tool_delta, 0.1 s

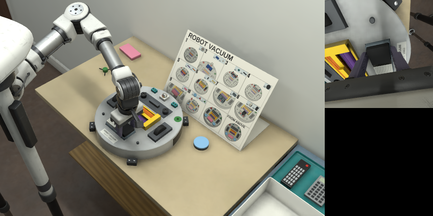R -134 1023 889, -11 99 11, -72 0 -70, 53. Base. Camera 1906, 0 72 70, 100 0 0

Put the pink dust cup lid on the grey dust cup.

R497500483500500500509
